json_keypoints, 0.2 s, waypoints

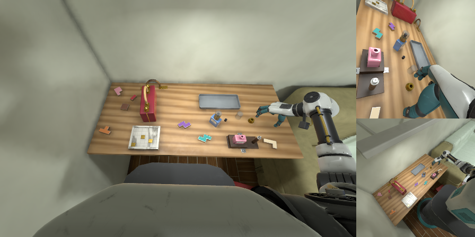R 429 -460 909, 0 0 -100, 64 77 0, 81, tips 15 -1 124, 24 95 125, 6 95 125, -10 40 66, -21 39 60. Base. Camera 57 -5 1544, 50 2 -86, 3 -100 0
{"arm": {"points": [428.9, -459.9, 1029.4, 396.6, -498.8, 909.4, 461.5, -421.1, 909.4], "thumb": [14.9, -1.3, 124.3], "index": [23.9, 94.8, 125.5], "middle": [6.1, 94.9, 125.2], "ring": [-9.8, 40.1, 65.8], "little": [-21.3, 39.1, 59.7]}, "base": [0.0, 0.0, 0.000]}

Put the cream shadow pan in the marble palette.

{"arm": {"points": [355.4, -495.3, 1000.3, 339.5, -543.6, 880.5, 371.2, -447.7, 880.2], "thumb": [15.0, -0.8, 124.5], "index": [23.9, 94.6, 125.0], "ring": [-9.9, 39.7, 65.5], "little": [-20.7, 39.1, 58.9]}, "base": [0.1, 0.0, -0.001]}
